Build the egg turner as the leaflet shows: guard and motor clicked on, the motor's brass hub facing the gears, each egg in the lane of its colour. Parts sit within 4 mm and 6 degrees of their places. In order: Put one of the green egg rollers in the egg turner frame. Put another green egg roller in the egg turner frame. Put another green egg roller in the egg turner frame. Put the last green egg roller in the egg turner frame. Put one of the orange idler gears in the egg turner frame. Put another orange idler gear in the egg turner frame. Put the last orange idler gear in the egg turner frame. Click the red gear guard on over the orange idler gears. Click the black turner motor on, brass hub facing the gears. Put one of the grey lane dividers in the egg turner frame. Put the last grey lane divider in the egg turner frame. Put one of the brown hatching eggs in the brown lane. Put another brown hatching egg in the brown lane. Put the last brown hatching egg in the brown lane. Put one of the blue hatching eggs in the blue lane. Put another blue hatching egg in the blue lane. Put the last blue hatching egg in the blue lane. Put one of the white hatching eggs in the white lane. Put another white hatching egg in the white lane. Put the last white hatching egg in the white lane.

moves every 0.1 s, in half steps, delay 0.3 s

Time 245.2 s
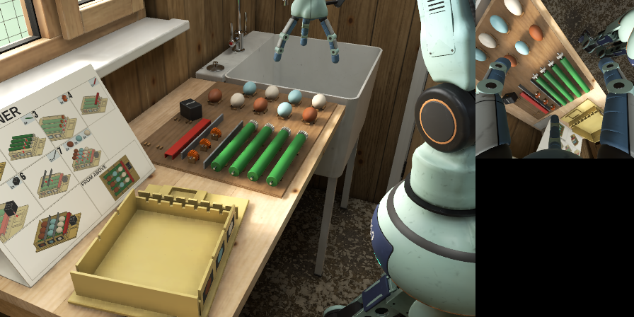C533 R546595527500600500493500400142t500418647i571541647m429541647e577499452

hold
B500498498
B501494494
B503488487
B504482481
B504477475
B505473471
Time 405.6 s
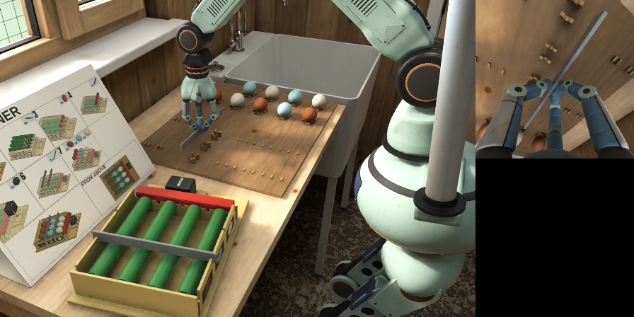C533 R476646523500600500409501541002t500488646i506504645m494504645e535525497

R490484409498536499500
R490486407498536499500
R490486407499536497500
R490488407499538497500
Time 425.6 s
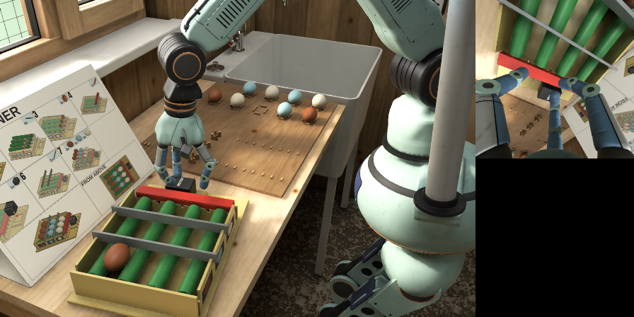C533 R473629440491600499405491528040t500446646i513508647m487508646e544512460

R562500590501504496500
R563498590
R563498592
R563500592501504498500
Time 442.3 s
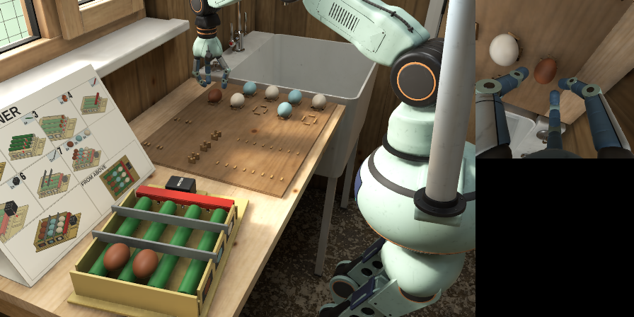C533 R479643587500600500409500541040t500446647i513508647m487507647e537551528

R498520499
R498510499
R500504500
hold
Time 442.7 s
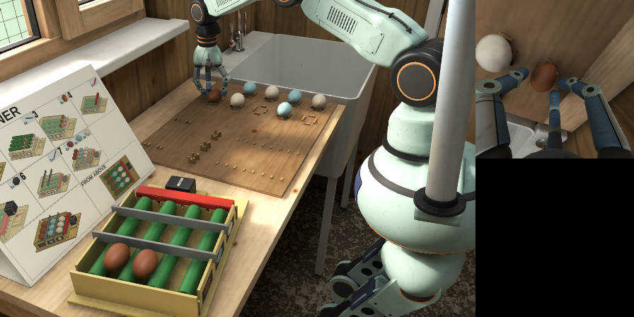C533 R479649587500600500409500542040t500446647i513508647m487507647e536554529

hold
Rt500510500i498498500m503498500
hold
Rt500509499i497498500m503498499
Rt500510499i497498500m504498499
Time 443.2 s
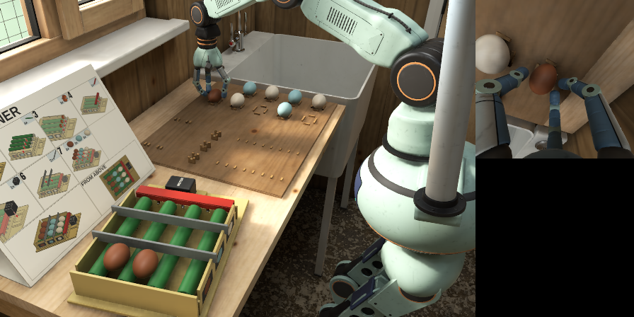C533 R479649587500600500409500542039t500446647i513508647m487507647e536555529

Ri496498499m504498498
Rt500510498m504497498
Ri495496498m504496498
Ri495495497m504495498
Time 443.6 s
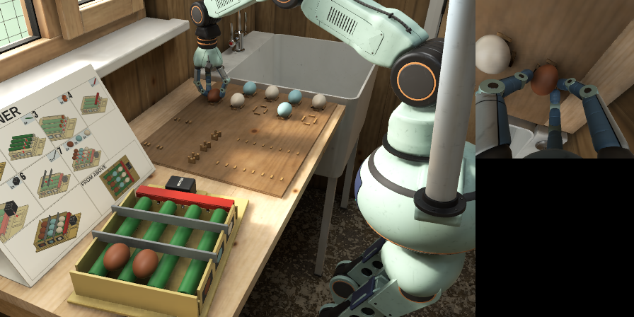C533 R479649587500600500409500542031t500454647i511506648m490506647e536555529

Rt500509499m504494497
Ri496494497m504493497
hold
hold
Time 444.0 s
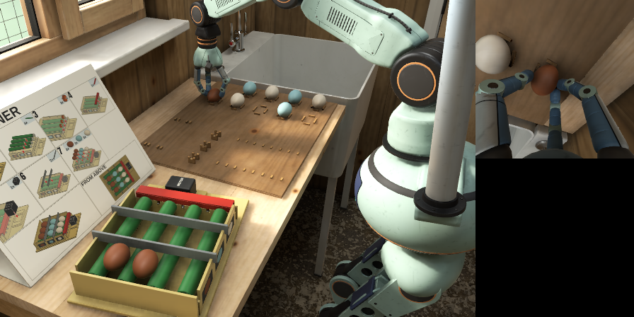C533 R479649587500600500409500542030t500454646i510506648m491506647e536555529

hold
R500500500
R500492500
R500482500
R500470500
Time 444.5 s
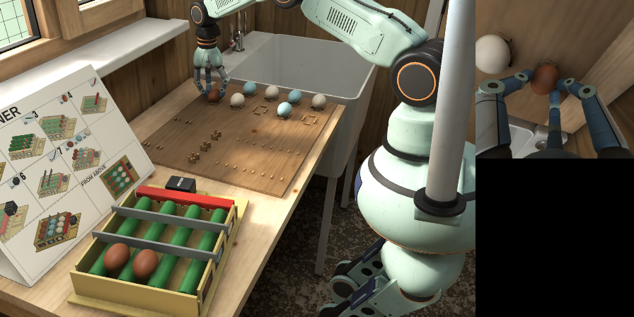C533 R479649587500600500409500542029t500454647i510505647m491505647e536555529

R500466500
R500476500
hold
hold
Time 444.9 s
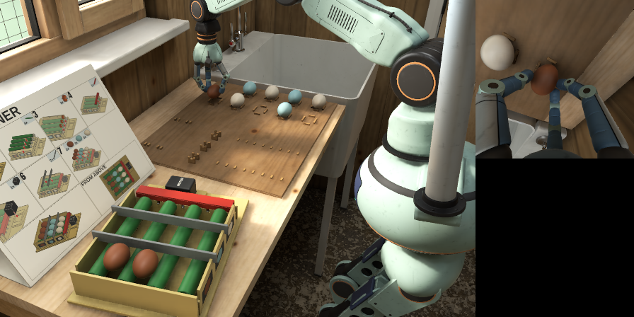C533 R479645587500600500409500542029t500454647i510506647m491505647e537553529

hold
R499486474
R498474446500498500500
R495474418
R496486403499498502500
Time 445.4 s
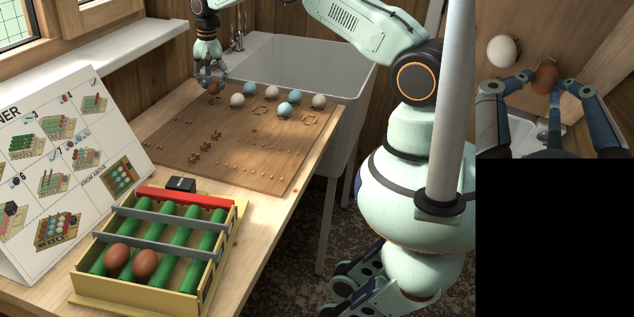C533 R479643587500600500409500542029t500454647i510506647m491505647e537551528

R495490394499498502500
R497490395499496502500
R495490394
R495490394499498502500
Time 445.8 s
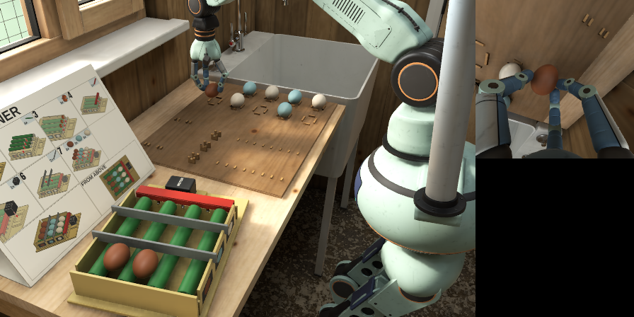C533 R478639571499600500409499541029t500454647i510506647m491505647e538538519

R495490394499498502500
R494490396497496501500
R495490394497496501500
R497490395
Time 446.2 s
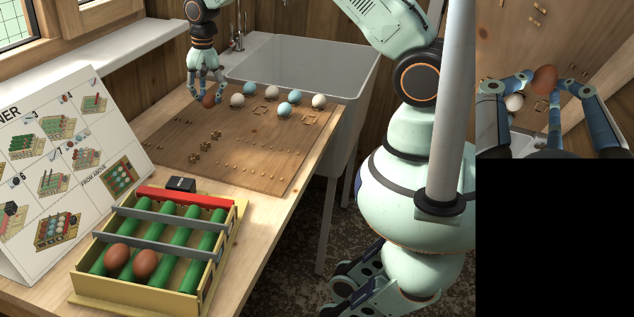C533 R477637548497600501408497539029t500454647i510506647m491505647e539526507

R497490395499498502500
R494490396499496502500
R494490396499496502500
R494490396
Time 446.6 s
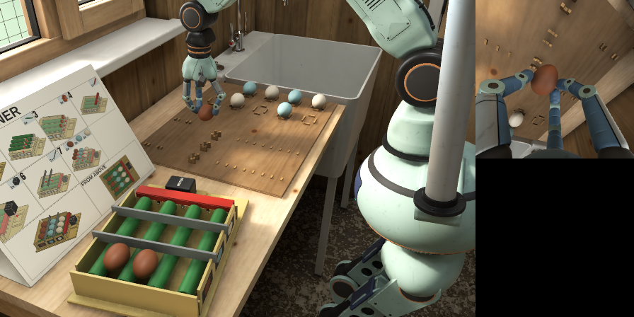C533 R476635525496600500407496537029t500454647i510506647m491505647e541518496

R495490394497498501500
R494492396497496501500
R496490397499496502500
R495490394
